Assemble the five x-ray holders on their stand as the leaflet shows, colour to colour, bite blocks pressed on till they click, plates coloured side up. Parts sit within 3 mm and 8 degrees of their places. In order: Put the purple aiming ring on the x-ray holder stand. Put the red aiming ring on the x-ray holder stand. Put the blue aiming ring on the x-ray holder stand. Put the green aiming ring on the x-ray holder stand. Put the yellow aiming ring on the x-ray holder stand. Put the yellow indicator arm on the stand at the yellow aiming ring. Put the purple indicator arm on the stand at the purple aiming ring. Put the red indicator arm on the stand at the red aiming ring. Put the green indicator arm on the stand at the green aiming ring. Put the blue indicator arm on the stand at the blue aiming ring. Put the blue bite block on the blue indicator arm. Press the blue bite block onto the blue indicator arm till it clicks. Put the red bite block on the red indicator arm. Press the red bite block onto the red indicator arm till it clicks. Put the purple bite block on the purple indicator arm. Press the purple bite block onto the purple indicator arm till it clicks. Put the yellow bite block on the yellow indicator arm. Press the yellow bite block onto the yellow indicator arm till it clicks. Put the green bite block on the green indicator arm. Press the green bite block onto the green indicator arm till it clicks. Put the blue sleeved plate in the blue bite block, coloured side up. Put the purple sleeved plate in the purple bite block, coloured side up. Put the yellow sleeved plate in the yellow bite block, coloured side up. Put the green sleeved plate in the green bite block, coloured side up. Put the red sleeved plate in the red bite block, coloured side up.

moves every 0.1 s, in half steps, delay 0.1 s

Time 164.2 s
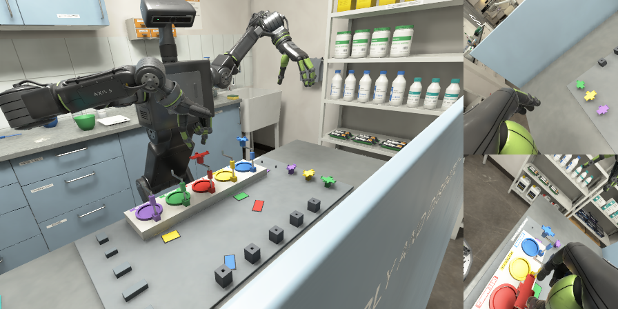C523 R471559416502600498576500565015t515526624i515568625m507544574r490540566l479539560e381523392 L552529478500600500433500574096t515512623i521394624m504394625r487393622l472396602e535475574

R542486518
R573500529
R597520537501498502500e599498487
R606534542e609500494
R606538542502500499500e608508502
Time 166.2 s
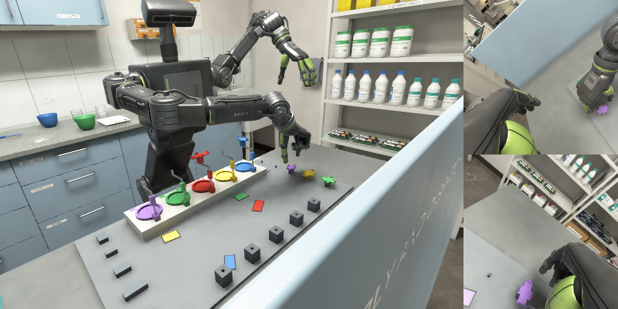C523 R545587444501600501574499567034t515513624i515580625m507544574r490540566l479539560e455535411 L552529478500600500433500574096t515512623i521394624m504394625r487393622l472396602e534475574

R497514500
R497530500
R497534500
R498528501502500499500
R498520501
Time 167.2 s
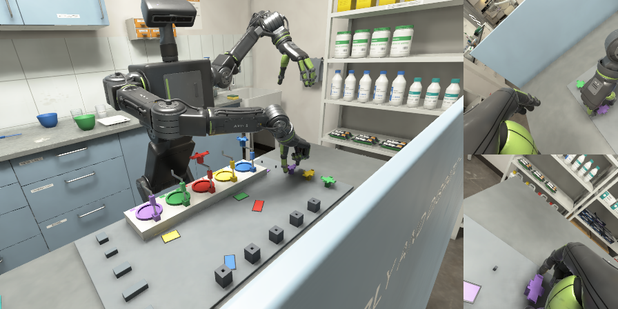C523 R546596444501600502574498567034t515513624i515580625m507544574r490540566l479539560e455540412 L552529478500600500433500574096t515512623i521394624m504394625r487393622l472396602e534475574

hold
hold
hold
R496496501
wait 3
R496498501t500506500i500495500
hold
Ri500495500
Rt500504500i500496500
Ri500496500
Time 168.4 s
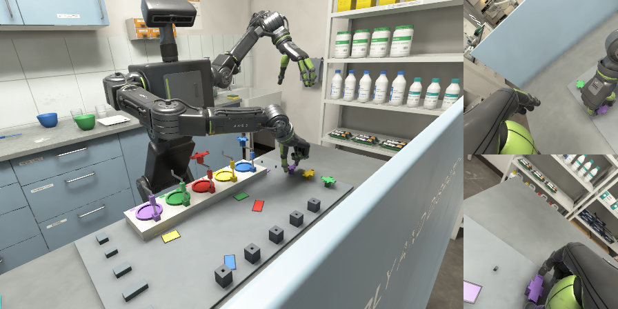C523 R545596444501600501574498567026t515519624i515575625m507544574r490540566l479539560e455540412 L552529478500600500433500574096t515512623i521394624m504394625r487393622l472396602e534475574

Rt500503500i500496500
Rt500501500i500499500
Rt500506499i500495499m500500499r500500499l500500499
Rt501511498i501489498m500500497r500500497l501500497
Rt501514497i502487497
Rm500500497r500500497l501501497
Rt501514497i502486497m500500497r500500497l501500497
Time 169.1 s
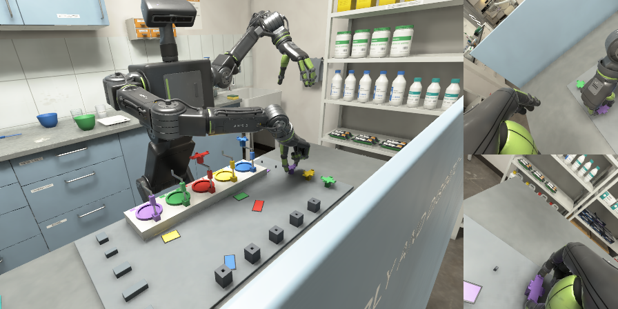C523 R545596444501600502574498567021t515522624i516572625m507544571r490540563l479539557e455540412 L552529478500600500433500574096t515512623i521394624m504394625r487393622l472396602e534475574

Ri501486497m500500497r500500497l500500498
Rm500500497r500500497l500500498
R497496500
R497480500m500500497r500501497l500501498
R494458499
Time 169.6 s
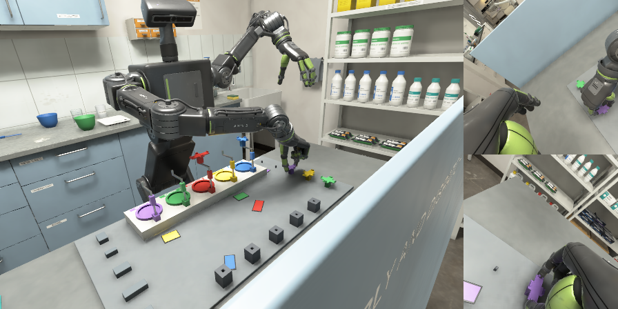C523 R545595444501600502574498567021t515522624i515572625m507544567r491540559l479539554e455540412 L552529478500600500433500574096t515512623i521394624m504394625r487393622l472396602e534475574

R484440495498500501500m500500497l500501498
R468432484m500501498r499501498e480458475
R441430470e450454455
R417434455
R402444449m500500499r500502499l500501500
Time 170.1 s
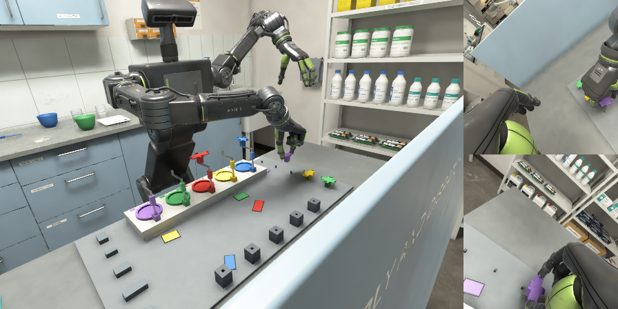C523 R537579440501600501575499567021t515522624i515572625m507545563r490542556l479541551e444529402 L552529478500600500433500574096t515512623i521394624m504394625r487393622l472396602e534475574

R396454447
R394462445e403482456
R393468444
R393472444
R392476445
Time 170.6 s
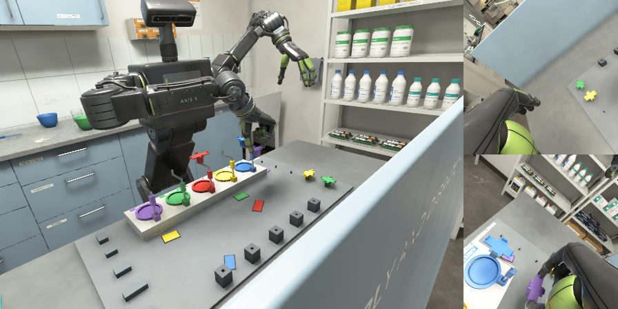C523 R509568425502600501575498567021t515522624i515572625m507545562r490543556l478542551e416526391 L552529478500600500433500574096t515512623i521394624m504394625r487393622l472396602e535475574

R390478443e395498488
R390480443e395496495
R392480442e397498504
R390484443e397502511
R392486442e402502517
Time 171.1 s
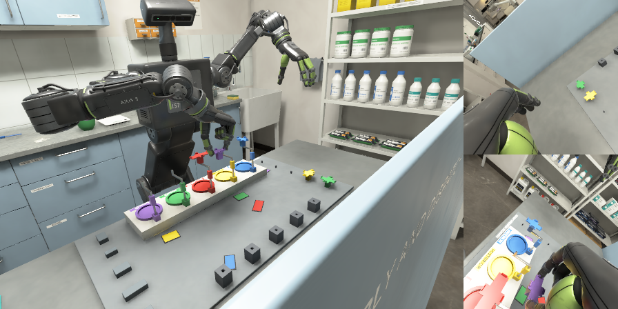C523 R481563409501600501575498566021t515522624i515572625m507545562r490543556l478542551e388525390 L552529478500600500433500574096t515512623i521394624m504394625r487393622l472396602e535475574

R392488442e409500523
R392488442e415500530
R393490444e422500533
R401494447e433500531
R412496455
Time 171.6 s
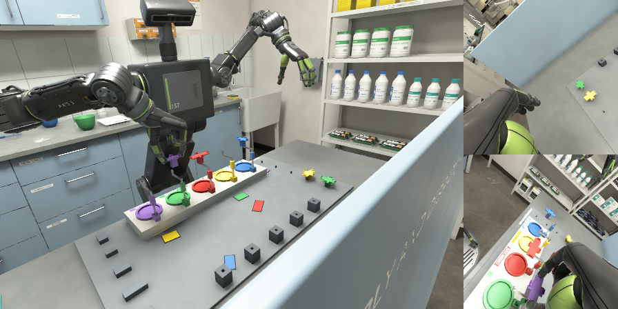C523 R452560394501600501575498567021t515522624i515572625m507545562r490543556l478542551e365525398 L552529478500600500433500574096t515512623i521394624m504394625r487393622l472396602e535475574

R432498464
R453500475
R476500488
hold
hold
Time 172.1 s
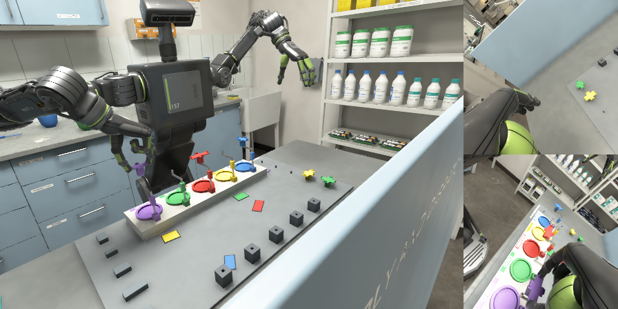C523 R439560386501600501574498567021t515522624i515572625m507545562r490543556l478542551e359526402 L552529478500600500433500574096t515512623i521394624m504394625r487393622l472396602e535475574

hold
hold
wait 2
R501498504
hold
hold
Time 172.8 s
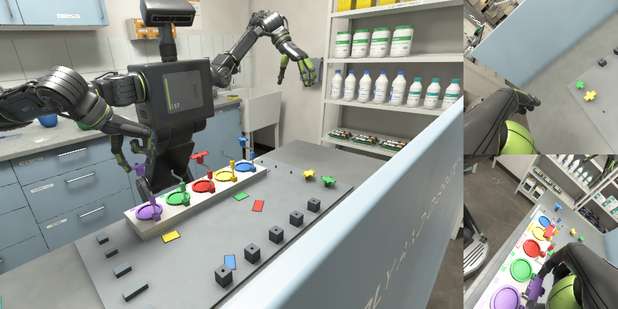C523 R439560387501600501574499567021t515522624i515572625m507545562r490543556l478542551e359526401 L552529478500600500433500574096t515512623i521394624m504394625r487393622l472396602e535475574

hold
R500500503499500498500
R498502501
R497506502498500497500
R497508502
R498508504
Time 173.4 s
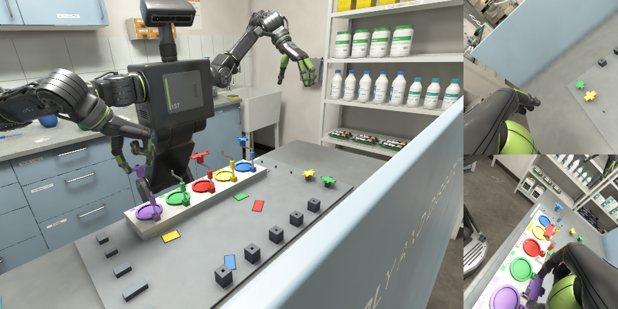C523 R439562387502600500574498567021t515522624i515572625m507545562r490543556l478542551e358526402 L552529478500600500433500574096t515512623i521394624m504394625r487393622l472396602e535475574

R498508504499500498500
R497508502
R498506501
R500506503
R500508503
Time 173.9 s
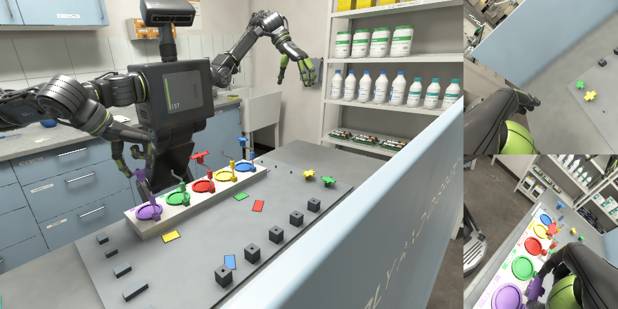C523 R439564387503600500574498567021t515522624i515572625m507545562r490543556l478542551e357526403 L552529478500600500433500574096t515512623i521394624m504394625r487393622l472396602e535475574

R500508503
R501508502
R501508502
R498508501
R498506501
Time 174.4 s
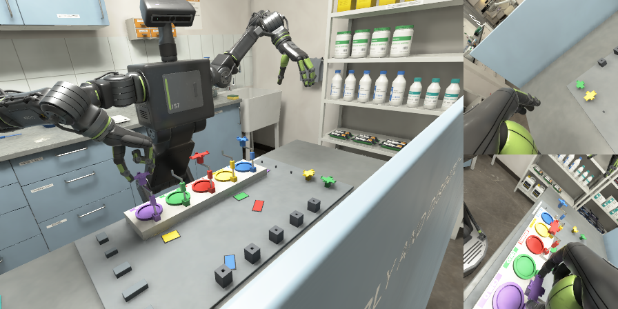C523 R439567387503600500574498567021t515522624i515572625m507545562r490543556l478542551e357527403 L552529478500600500433500574096t515512623i521394624m504394625r487393622l472396602e535475574

hold
hold
Rt499510498i501489498
Rt500504500i501496500
Rt500499500i500501500
Rt500497500i500503500
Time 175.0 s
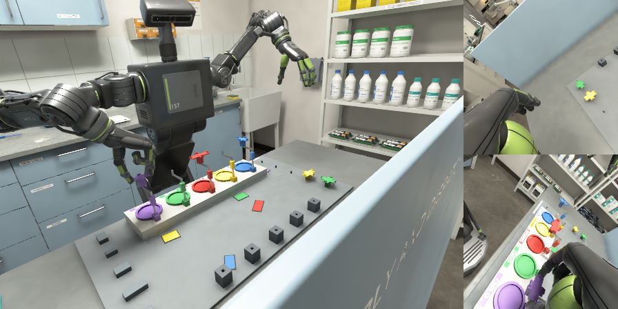C523 R439568387503600500574498567023t515521624i515573625m507545562r490543556l478542551e357527403 L552529478500600500433500574096t515512623i521394624m504394625r487393622l472396602e535475574

Rt500496500i500504500
hold
Rt500497500m500499504r500499502l500499501
Ri500501500m500498507r500498506l500499503
Ri500501500m500498507r500499504l500499503
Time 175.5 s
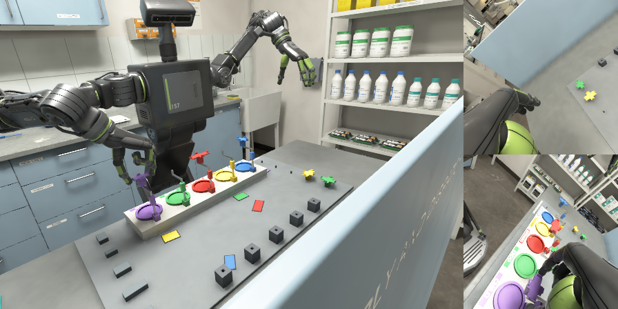C523 R439568386503600500574498567029t515516624i515577625m507544566r490542558l478541552e357527403 L552529478500600500433500574096t515512623i521394624m504394625r487393622l472396602e535475574

Rm500500506r500497504l501499506
Ri500501500m500501505r500498504
R500494503l501499504
R500488503r500500502
R500480503497500502500r500500502
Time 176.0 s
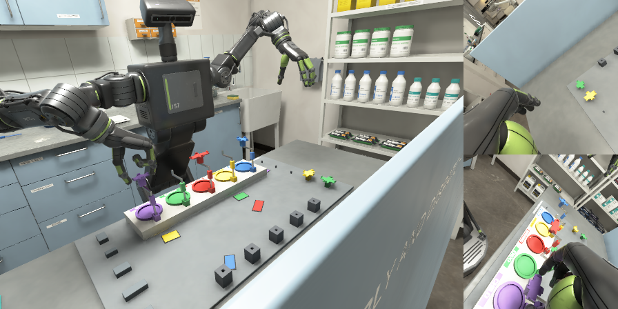C523 R439567387503600500574498567030t515516624i515578625m507544574r490539564l479539559e357527403 L552529478500600500433500574096t515512623i521394624m504394625r487393622l472396602e535475574

R500476503495500504500
R500482503r500501501
hold
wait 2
Rt500505500i500495500
R498498504
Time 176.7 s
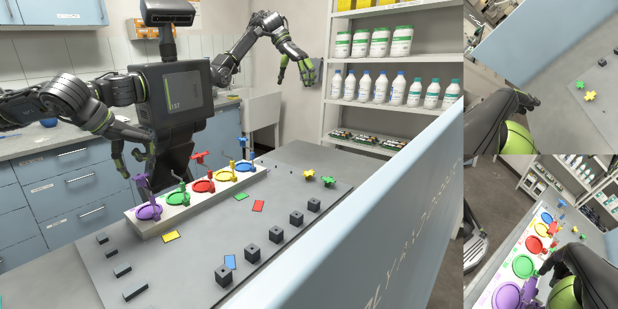C523 R439564386501600498574501567030t515516624i515578625m507544574r490540566l479539559e357526402 L552529478500600500433500574096t515512623i521394624m504394625r487393622l472396602e535475574

R496498505t500505500i500495500
Rt500504500i500495500
Rt500504500i500495500
Rt500504500i500495500
Rt500504500i500495500
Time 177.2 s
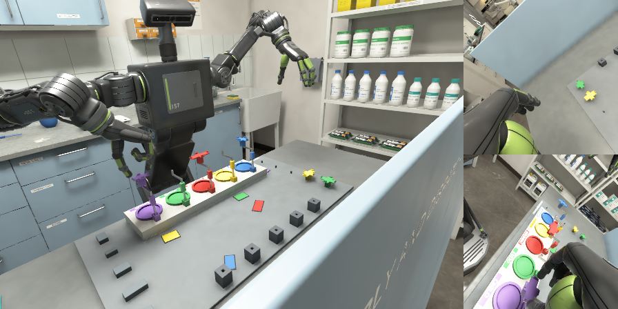C523 R438564387501600498574500567018t515523624i515569625m507544574r490540566l479539559e357526403 L552529478500600500433500574096t515512623i521394624m504394625r487393622l472396602e535475574

Rt500504500i500495500
Rt500504500i500495500
R500498503t500504500i500495500
Rt500504500i500495500
Rt500504500i501495500
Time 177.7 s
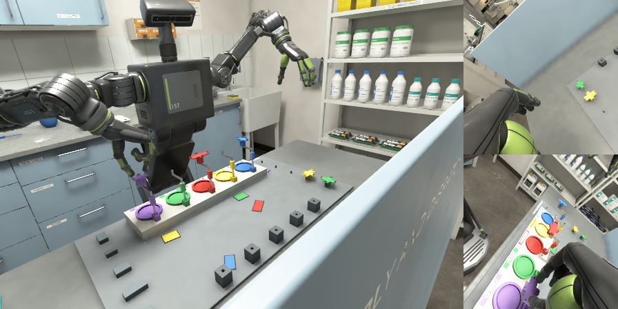C523 R438564387501600498574500567008t515529624i515561626m507544574r490540566l479539559e357526403 L552529478500600500433500574096t515512623i521394624m504394625r487393622l472396602e535475574

Rt500504500i501495500
Rt500504500i501495500
R500500503t499505500i500495500
R500506503t499505500i500495500
R500510503t500505500
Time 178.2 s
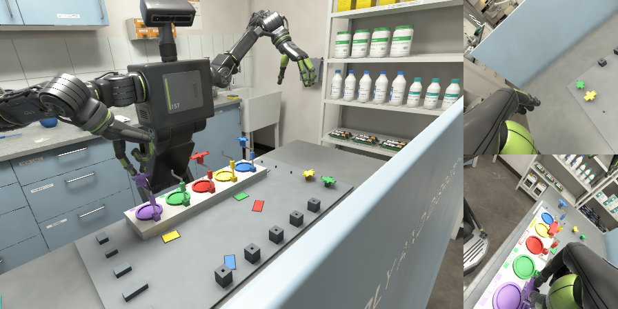C523 R438564387501600498574500567000t515536624i516554626m507544574r490540566l479539559e357526403 L552529478500600500433500574096t515512623i521394624m504394625r487393622l472396602e535475574

R500510503t500505500
R498508501t500505500
R498512501t501510496i502489496r500500499
R500516500t502520491i504478490m500500497r500500497l500500498
R502520499t503528486i506470485
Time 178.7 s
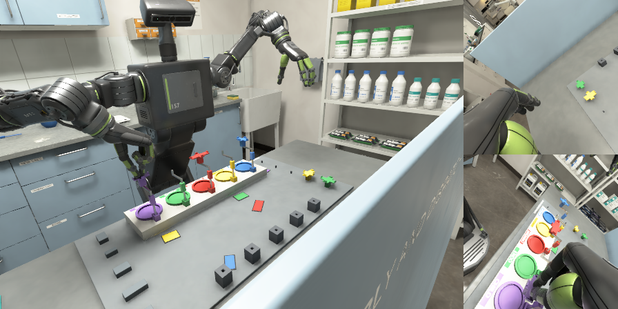C523 R438566387502600498574500567000t516540624i517551626m507544574r490540565l479539559e357527403 L552529478500600500433500574096t515512623i521394624m504394625r487393622l472396602e535475574

R502522499m500500497r500500497l501500497
R500526497m500500497r500500497
R500530497t502524490i505476488m500500497r500500497l501501498
R500500497t502523490m500500497r500500497l500500498
Rt502525489i505474487m500500497r500500497l500500498
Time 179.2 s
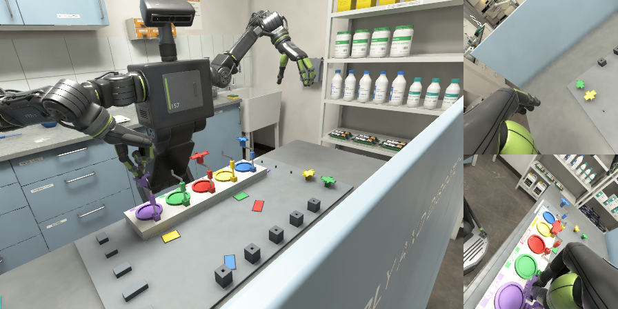C523 R438567388502600497575501567000t515542624i517550625m507544568r490540560l479540555e357527403 L551529479500600500433500574096t515512623i521394624m504394625r487393622l472396602e535475574

R502502496502500499500t504527488i505473486m500500497l500500498
Rt503525488i505475487m500500497r499501498l500501498
R500504500t502522490i504477489m500501498
Rt503524489i505475488r500502499l500501499
R502494499t503527487i505472485l500501499
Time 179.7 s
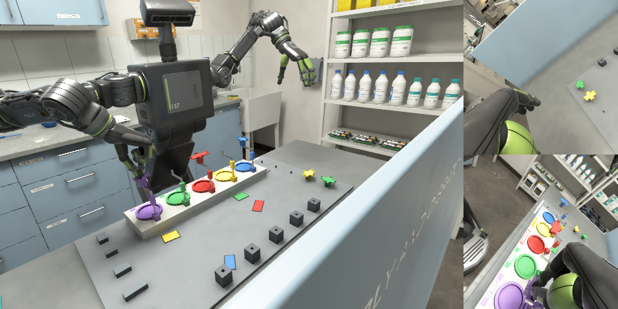C523 R438566387502600498574500567000t515542624i517550625m507545564r490541557l479540552e357527403 L552529478500600500433500574096t515512623i521394624m504394625r487393622l472396602e535475574

R502466499t502518493i503482492r500502499
R500450500t502513495i502487495m500500501r499501501l500500501
R500464503t503524489i504477488
R498488504t504527488i505474487
Rt504528487i505473486m500500499r500500499l500500499
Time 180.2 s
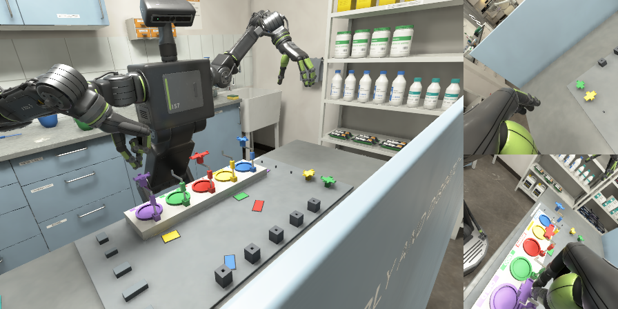C523 R439559387502600498574500567000t514542624i517550625m507545565r490543558l478541553e358526402 L552529478500600500433500574096t515512623i521394624m504394625r487393622l472396602e535475574

Rt504526488i505475487m500500498r500501498l500501498
Rt503513494i502486494m500500497r500501498
Rt503506497i502493497r500501498l500501498
Rt502501499i501498499m500501499
R506494505t501500499i501500500m500500501l501500500
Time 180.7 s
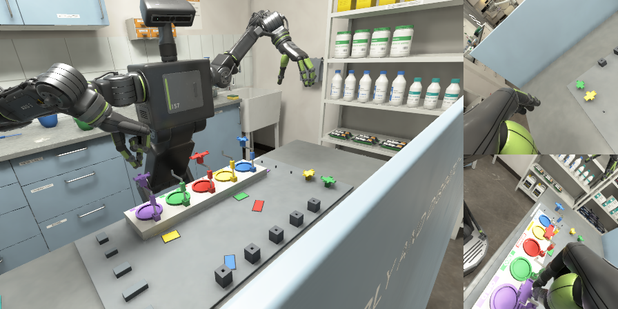C523 R438559387502600498574500567000t514541624i518551625m507545562r490544555l478542550e358526402 L552529478500600500433500574096t515512623i521394624m504394625r487393622l472396602e535475574

R524484512t500489501i499511502m500499505r500498504l500500502
R550482522498500497500t500475501i498525502m500498508r500498507l501498504
R581494536496500495500t500470500i498527500m500499510r500497508l501498506
R603510544496500495500i499522498r500499504
R612518547495500496500m499500504r500500502e576502464
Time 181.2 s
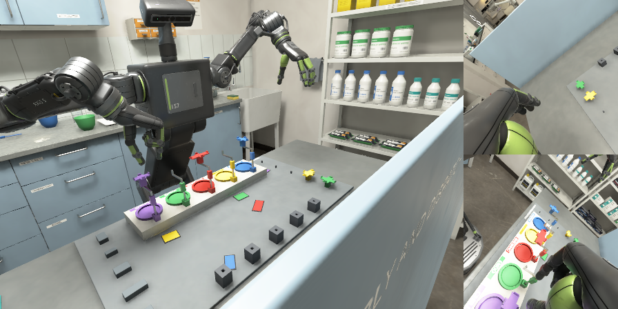C523 R452558392504600496574500567030t514515624i516577627m507543571r490540563l478540555e368527397 L552529478500600500433500574096t515512623i521394624m504394625r487393622l472396602e535475574

R614522549495500496500t501497500r500500502l500500502e580502469
R614524549495500494500m500500501e588506473
R611526548495500494500i499500500r500500502l500500502e591506477
R611528548495500494500t500501500
R612528547495500494500i499499500r500500501
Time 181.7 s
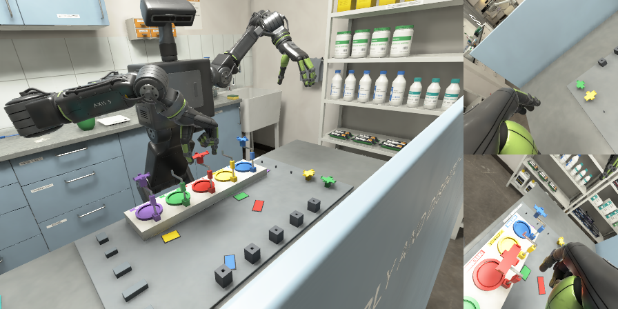C523 R482565404507599492574500567040t515509624i515585625m506543574r490541565l478540558e392528390 L552529478500600500433500574096t515512623i521394624m504394625r487393622l472396602e535475574

R611528546495500494500i500499500l501499501
R611530546494500492500e602510504
R611532546494500492500e603510512
R611530546495502494500e603508519
R608534545495502494500e605514528
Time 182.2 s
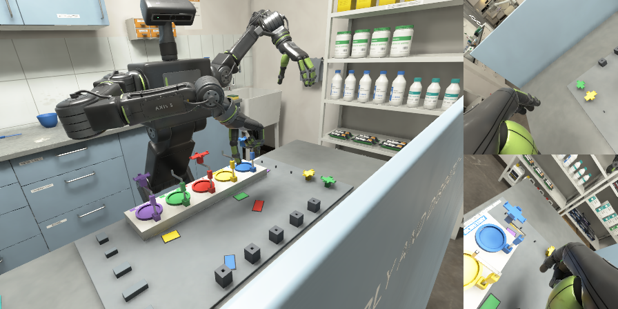C523 R513573417512599488574499567039t515509624i515584625m506543574r490540566l479539560e421531392 L552529478500600500433500574096t515512623i521394624m504394625r487393622l472396602e535475574

R608530545494500492500e601512536
R610532544495500494500
R605534540495500494500
R598532538495500494500
R581528533495500494500
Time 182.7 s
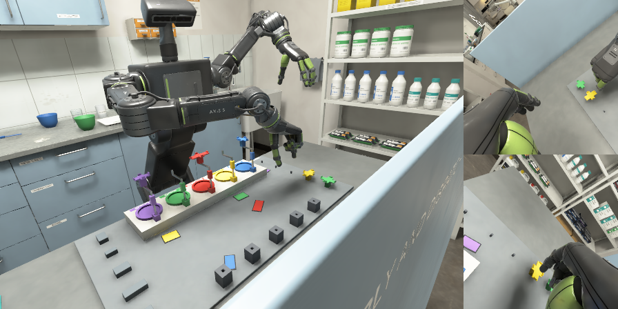C523 R543582429516597485574499567039t515509624i515584625m506543574r490540566l479539560e448535405 L552529478500600500433500574096t515512623i521394624m504394625r487393622l472396602e534475574

R560522525
R537516515498500497500
R515506503
hold
R496498498499502498500
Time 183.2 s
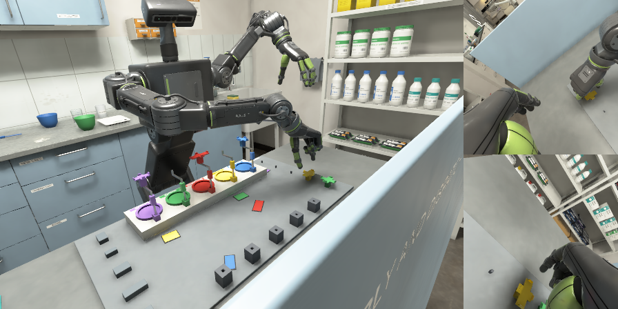C523 R555587434518597483574498567039t515509624i515584625m506543574r490540566l479539560e456537412 L552529478500600500433500574096t515512623i521394624m504394625r487393622l472396602e534475574

hold
hold
R500514500
R503530498
R502534496500498500500e509514511
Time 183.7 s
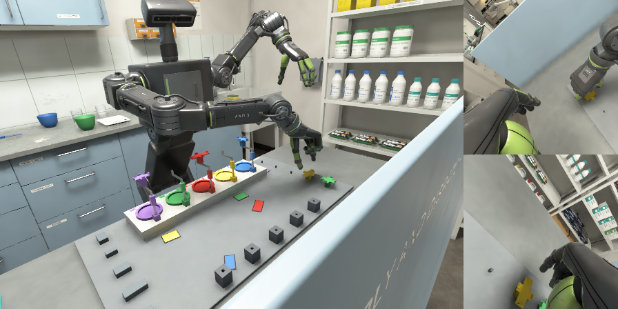C523 R555589433518597482574498567039t515509624i515584625m506543574r490540566l479539560e456539413 L552529478500600500433500574096t515512623i521394624m504394625r487393622l472396602e534475574

R502526493
R502518496
R499512498
R497504500
hold
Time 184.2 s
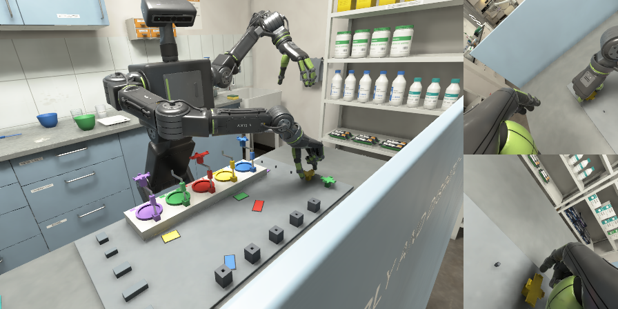C523 R557596432518597482574498567039t515509624i515584625m506543574r490540566l479539560e457541414 L552529478500600500433500574096t515512623i521394624m504394625r487393622l472396602e534475574

hold
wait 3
R496496498
R495496496
hold
hold
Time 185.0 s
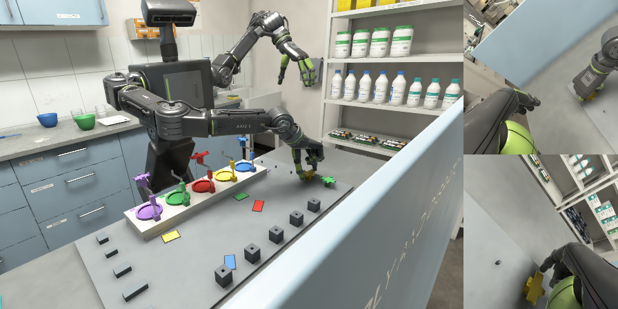C523 R556596432519597482574498567039t515509624i515584625m506543574r490540566l479539560e457541414 L552529478500600500433500574096t515512623i521394624m504394625r487393622l472396602e534475574

hold
R498498504t500505501i500495500
R498498504498502501500
R498498504t500505500i500495500
R497498502t500503500i500495500
Rt500503500i500495500
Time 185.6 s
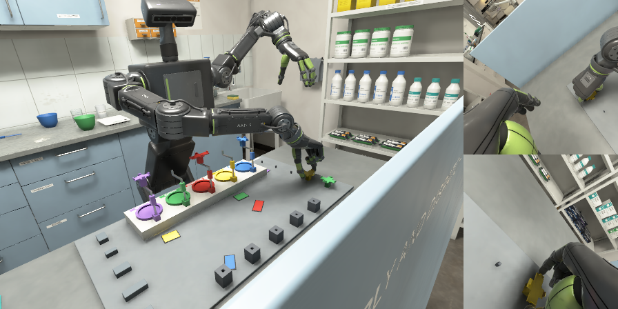C523 R556596432518597481574499567030t515515624i515577625m506543574r490540566l479539560e457541415 L552529478500600500433500574096t515512623i521394624m504394625r487393622l472396602e534475574

Rt500503500i500495500
Rt500504500i500495500
Rt500502500i500497500
Rt501507499i501492499m500500498r500500498l500500499
Rt501513498i502487497m500500497r500500497l500500497
Rt501514498i502485497m500500497r500500497
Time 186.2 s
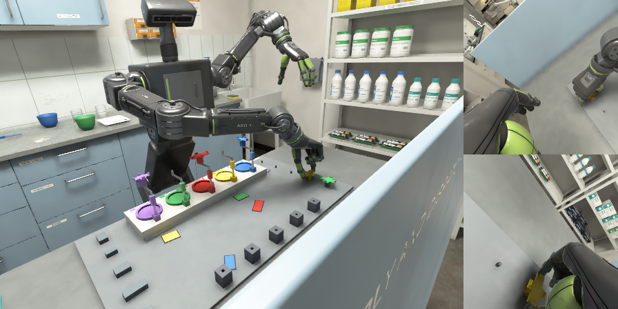C523 R556596432518597481574499567026t515518624i515574626m506543572r490540564l479539558e457541415 L552529478500600500433500574096t515512623i521394624m504394625r487393622l472396602e534475574

Rt501516497i502484496m500500497r500500497l501500497
Ri501484497m500500497r500500497
Rm500500497r500500497l501501498
R497494500m500500497r500500497l500500498
R498478501
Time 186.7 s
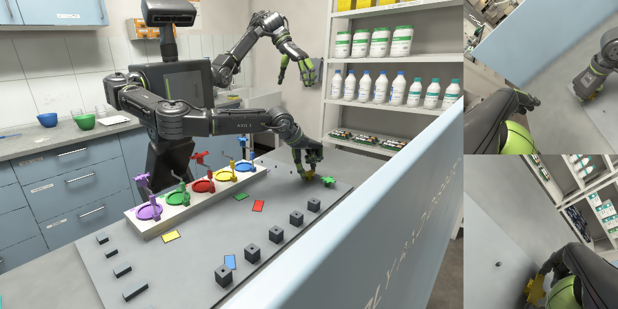C523 R556596432518597481574499567025t515518624i515574626m506544568r490540560l479540554e457541414 L552529478500600500433500574096t515512623i521394624m504394625r487393622l472396602e534475574

R494460502t501514498m500500497r500501497l500500498
R474448502
R450444501
R420442498m500501498r500501499l500501499
R399442497502500499500e418466437
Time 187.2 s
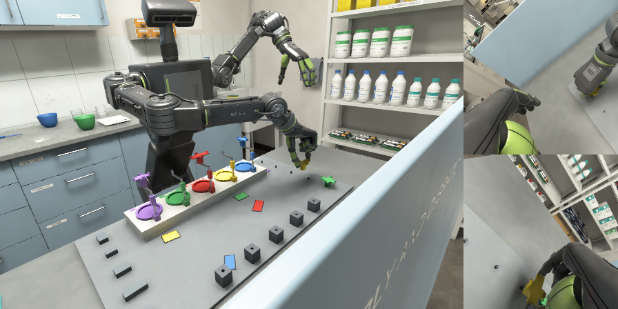C523 R547583432518596481574499567026t515518625i515573625m507544564r490541557l479540552e449534406 L552529478500600500433500574096t515512623i521394624m504394625r487393622l472396602e534475574

R388446498e412464442
R385450498t500516497r499501499l500501499e408466450
R383454499
R384456501
R383456499
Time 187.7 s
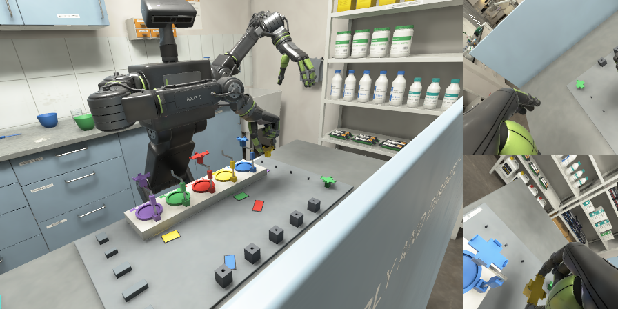C523 R517570432519596481575498567026t514518624i515573626m507545563r490542556l478542551e423526392 L552529478500600500433500574096t515512623i521394624m504394625r487393622l472396602e534475574

R385460498501498502500
R392464498
R403470499
R424478500e429486499
R447486500
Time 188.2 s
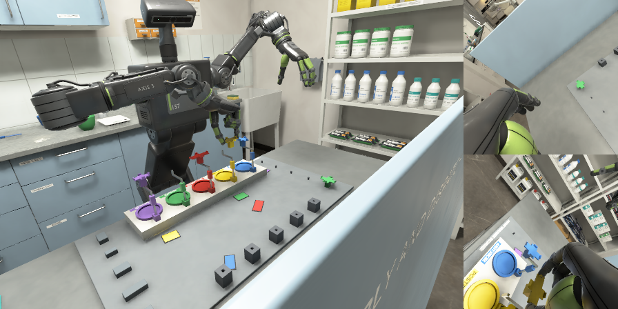C523 R491561431520596482574498567026t514518624i515573626m507545563r490542556l478542551e398523389 L552529478500600500433500574096t515512623i521394624m504394625r487393622l472396602e535475574

R473494501
hold
R498498501
hold
hold
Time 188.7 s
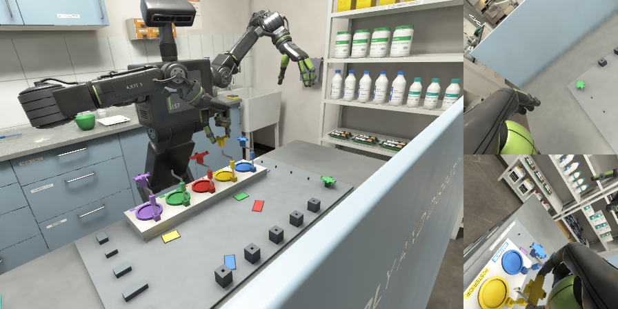C523 R487561431519597482574498567026t514518624i515573626m507545563r490542556l478542551e395522390 L552529478500600500433500574096t515512623i521394624m504394625r487393622l472396602e535475574

hold
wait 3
R500500503
R499504506497502500500
R499508506
R498506504497502500500
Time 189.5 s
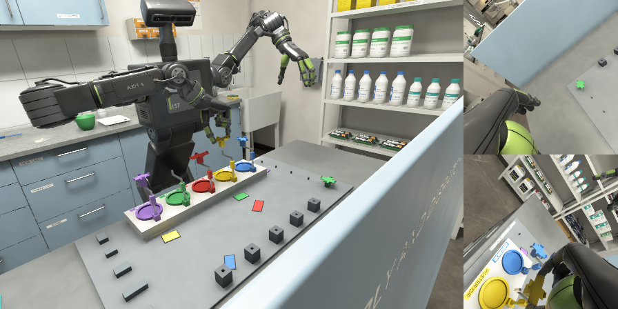C523 R488562432519596481575499567026t514518624i515573626m507545563r490542556l478542551e396522389 L552529478500600500433500574096t515512623i521394624m504394625r487393622l472396602e535475574

R498508504
R500508503498502501500
R500508503
R500508503
R498508504
